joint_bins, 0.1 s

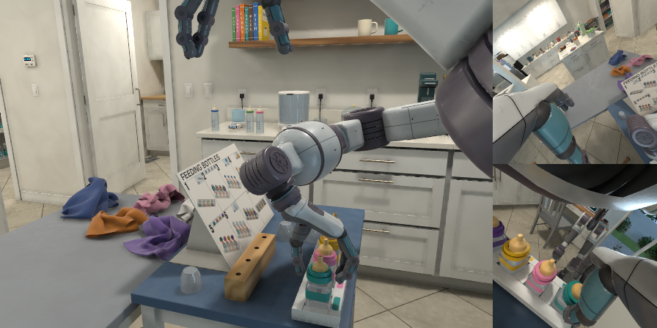R joints 101 19 -87 88 111 -102 -113, 597 34 105, 0 2 -100, -100 -7 0, 63, tips 22 16 153, 30 99 154, 6 99 154. L joints 121 46 -57 104 72 -104 49, 716 213 567, 0 0 -100, -100 0 0, 119, tips 22 14 152, 30 -130 154, 6 -130 154. Torso joints 463. Base. Camera 529 785 535, 29 -93 -25, -96 -29 -2

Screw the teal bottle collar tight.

141 123 111 129 132 129 105 136 128 128 128 128 128 128 128 128 128 129 128 128 128 128 128 128 255 128 128 128 128 128 128 128 128 128 127 128 128 128
